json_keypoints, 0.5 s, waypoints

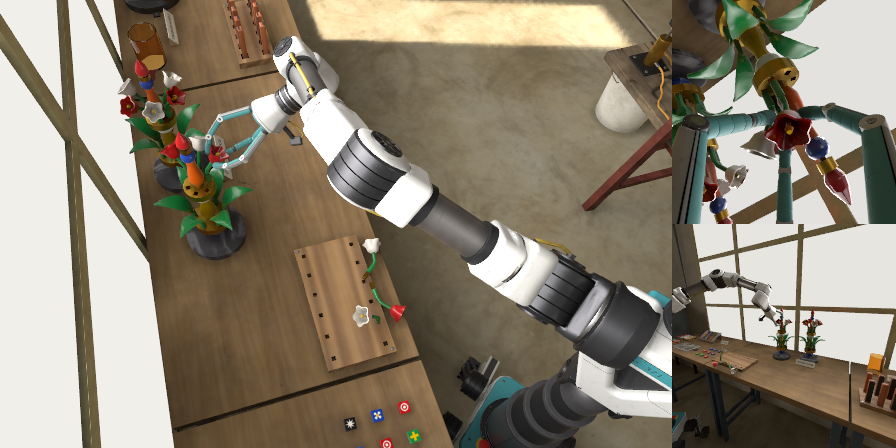R 116 -937 316, 66 -48 -58, 68 4 74, 25, tips 0 -16 198, 20 12 199, -14 10 199. Base. Camera 535 -295 1289, -40 -29 -87, -60 80 1
{"arm": {"points": [36.5, -879.1, 385.4, 100.4, -937.6, 299.4, 130.8, -935.9, 332.5], "thumb": [0.0, -16.0, 198.1], "index": [20.0, 11.9, 198.8], "middle": [-14.5, 9.6, 199.2]}, "base": [0.0, 0.0, 0.000]}

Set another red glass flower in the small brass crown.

{"arm": {"points": [37.2, -878.0, 385.0, 99.4, -936.9, 297.5, 132.4, -935.2, 333.5], "thumb": [0.0, -18.9, 198.3], "index": [22.3, 13.0, 199.1], "middle": [-17.0, 10.8, 199.6]}, "base": [0.2, -0.1, 0.000]}
